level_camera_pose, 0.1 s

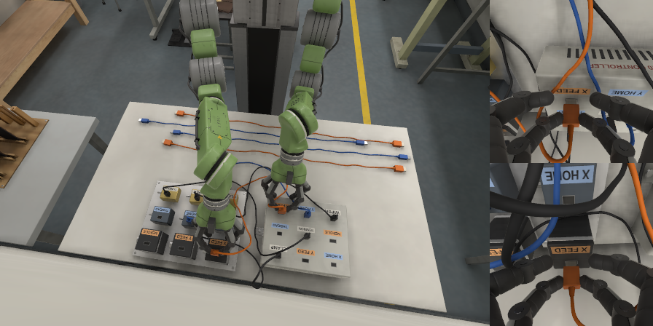R -92 650 96, -8 87 -49, 99 0 -16, 35, tips 18 -26 131, 18 26 131, -18 16 147, -18 -16 147. L 94 663 214, -8 86 -50, 99 1 -14, 36, tips 18 26 130, 18 -26 131, -18 -16 147, -18 16 146. Base. Camera 1580, -2 89 46, 100 3 0
R477662274492587451599500484035t500500500i500500500m500500500r500500500 L523666303492586450599501486036t500500500i500500500m500500500r500500500 B500500500

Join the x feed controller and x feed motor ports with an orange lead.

R477663274492587451599500484036i500501500m500475488r500523489 L523667303492586450599501486036m500525488r500476488
